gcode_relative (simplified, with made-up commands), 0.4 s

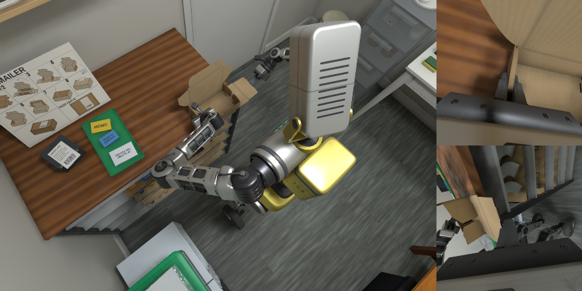R 437 -255 847, 3 76 -64, -2 -64 -77, 0. L 459 96 900, 64 -3 -76, -4 -100 0, 9. Base. Camera 27 400 1921, 23 -26 -94, -66 -75 5

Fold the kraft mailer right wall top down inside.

T1 G91 G1 X6.5 Y13.1 Z56.8 A-1.3 B-2.7 C-3.3 S0.0
T2 G91 G1 X-0.1 Y-0.8 Z-2.5 A0.0 B0.0 C0.0 S0.0
